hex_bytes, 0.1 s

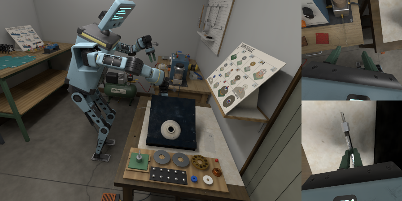R 170 690 1086, 18 97 -14, 7 -16 -99, 12. L 63 476 1589, 38 91 -20, -45 -1 -89, 65. Base. Camera 756, 4 51 86, 100 -8 0

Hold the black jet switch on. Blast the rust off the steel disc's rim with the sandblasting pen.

800800800800800800F06800800800800800800696800800800
